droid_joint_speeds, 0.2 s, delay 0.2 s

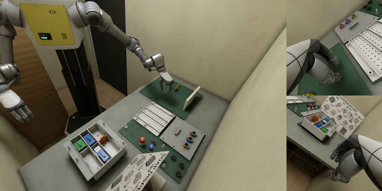R joints 9 19 -25 131 25 -85 2, 505 -122 178, 7 6 -100, 76 64 9, 33, tips 14 26 135, 25 75 135, 6 76 135, -11 76 131. L joints -27 44 21 111 30 -62 34, 349 687 125, 0 0 -100, -80 -60 0, 21, tips 15 -32 134, 26 -69 136, 7 -69 135, -11 -44 71. Torso joints 881. Base. Camera 1049 342 752, -71 19 -67, 20 98 6

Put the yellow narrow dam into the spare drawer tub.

[0.00, 0.00, 0.00, 0.00, 0.00, 0.00, 0.00, 0.68, 0.000, 0.000, 0.000, 0.000, 0.000, 0.000, 0.000, 0.000, 0.000, 0.000, 0.000, 0.000, -0.23, 0.29, 0.28, -0.67, 0.79, 0.45, -0.69, 0.80, 0.000, 0.000, 0.000, 0.000, 0.000, 0.000, 0.000, 0.000, 0.000, 0.000, 0.000, 0.000, 0.000, 0.000, 0.000, 0.00]
